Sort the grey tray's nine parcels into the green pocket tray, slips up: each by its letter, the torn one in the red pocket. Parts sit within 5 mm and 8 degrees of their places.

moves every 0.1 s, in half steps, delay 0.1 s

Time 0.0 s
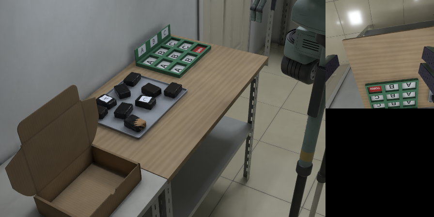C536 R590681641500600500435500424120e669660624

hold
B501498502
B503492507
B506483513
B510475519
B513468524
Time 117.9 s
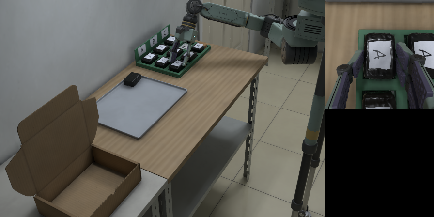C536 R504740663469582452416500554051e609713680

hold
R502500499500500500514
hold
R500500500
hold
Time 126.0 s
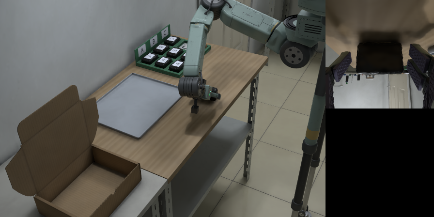C536 R530744599529564572407500538090e537662631

R502454504474500511500
R502444505460504518500
R501456508450524524500
R502478510448550530500e602526621
R501494513453576532500e601550615
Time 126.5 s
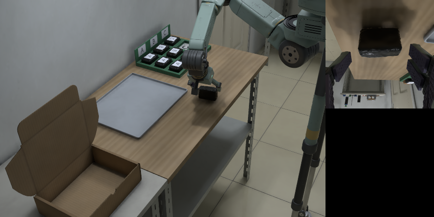C536 R530733600523584550410499544090e553653647

R501500513463594534500e604544596
R503498512479604527500e583542568
R503500507490606513500e557526540
R501502508497606503500e542504521
R501500508500606500500e538514522
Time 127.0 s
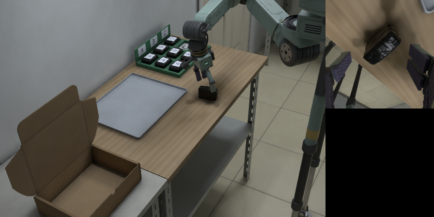C536 R531732603520598506472500596090e576663669

R503500507500606500500e540516522
R503502507500606500500e549498518
R501502508497606493500
R504500509487604486500
R503500512474606481500
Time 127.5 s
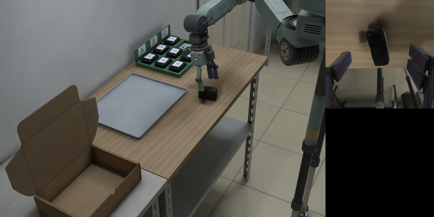C536 R531732605518598489555500584090e588663673

R503502512461606480500
R506504513450602487500
R509504511446602496500
R509510509444588503500
R508520508445566509500e644608495
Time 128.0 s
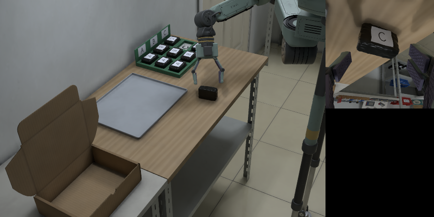C536 R532733608496582443600501495090e617672680

R504534505457538512500e601612490
R503546503472516510500e556598488
R502542499485502506500
R500530500
R500514500
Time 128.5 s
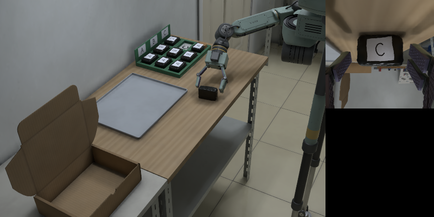C536 R534741609469558425592500462090e640697678

hold
hold
hold
R500500500500500500483
hold
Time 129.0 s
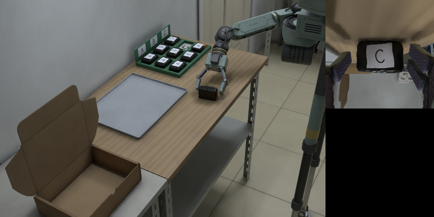C536 R534743609469558424593500462090e640698678

hold
hold
hold
hold
R501494502
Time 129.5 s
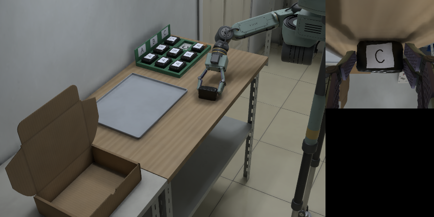C536 R534743609469557424593500462076e640698678

R499482503502498499496
R497462512505494498500
R490436542517484495500
R483422575531472491500
R475438603543462490500
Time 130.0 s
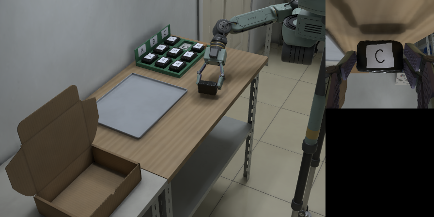C536 R533736613474562426594500467075e636691679

R471460618551454491500e403418503
R471480622552452494500
R472490624556450499500
R474498623556452504500
R475500627557452510500
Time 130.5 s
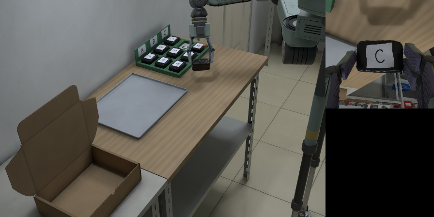C536 R527726639501587451600500502075e615671679

R476500629557452514500
R479500625555452520500
R480500627553452525500
R482502628550452528500
R481502626547452532500
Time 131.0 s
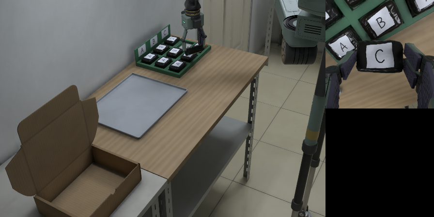C536 R520726674497600503588501548075e612663677

R482508628544452535500
R484520627541452539500
R487532613534458537500
R492532585524468529500
R495524548514482518500
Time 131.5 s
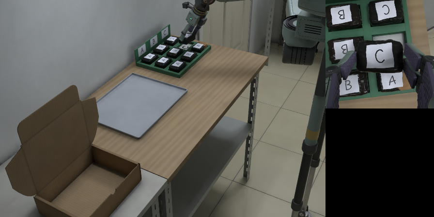C536 R515729706461587529561500579075e629673678

R498512521509492509500
hold
R503502501
hold
hold
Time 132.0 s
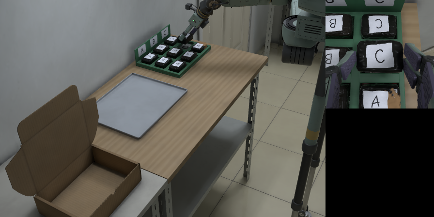C536 R515732712451582531554500584075e634679678

R500504500
R500508500
R500518500
R500526500
R499532498
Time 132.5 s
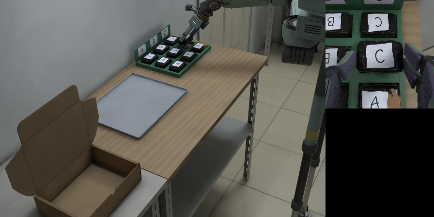C536 R515734712452582531554500584075e634680679

R499530498
R500524500
R502512499
hold
R500500500
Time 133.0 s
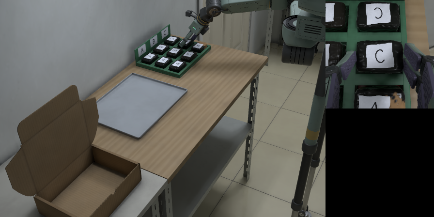C536 R515741712451582531554500584075e634684679

hold
hold
R500500500500500500510
R500500500500500500509
hold
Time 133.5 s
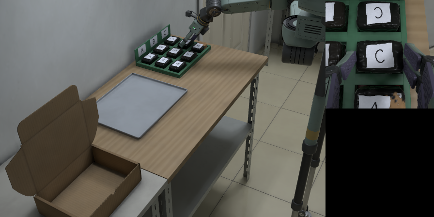C536 R515741712452582531554500584076e634683679

hold
R500498500
R500488500
R500472500
R499444494
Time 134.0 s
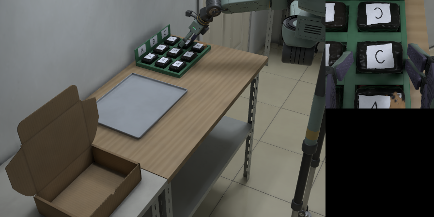C536 R515740712452582531554500584085e634683679

R495422483501500502500
R481410452504500509500
R468408422508500514500
R459410402509500516500
R458420400511500515500
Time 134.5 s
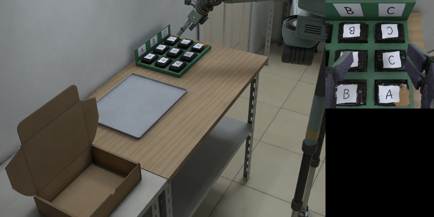C536 R511720703447578534554500584085e634674677

R469448426507500512500
R481474456504498509500
R493492484
hold
R500500500500500500500
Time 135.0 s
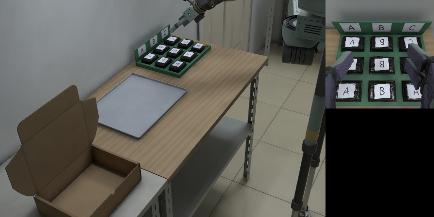C536 R505708686440570538554500584085e631667676

hold
hold
hold
hold
hold
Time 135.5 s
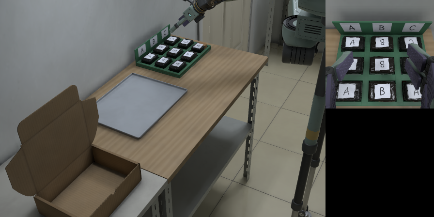C536 R505708686440570538554500584085e631667676

hold
hold
hold
hold
hold
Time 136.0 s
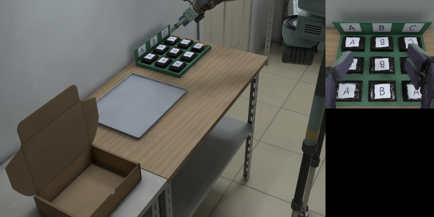C536 R505708686440570538554500584085e631667676

done
